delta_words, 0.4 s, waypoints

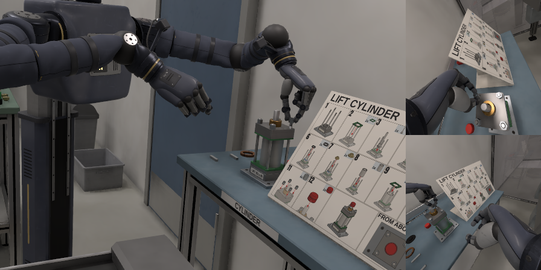R 16 221 1054, 48 71 52, 74 0 -68, 11, tips 15 28 124, 15 65 125, 6 43 74, -10 40 66, -21 39 60. L 256 246 1168, -8 99 -9, -78 0 63, 2, tips 15 -35 124, 16 -58 125, 7 -45 63, -10 -42 56, -22 -42 51. Base. Camera 427, 2 26 97, 100 -9 0

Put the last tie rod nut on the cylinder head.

R right 0 open 1t500500500i500500500m500500500l499500500 L right 1 down 10 near 1 close 2t502488496i502512496m500500500r500500500l501501501 B500500500
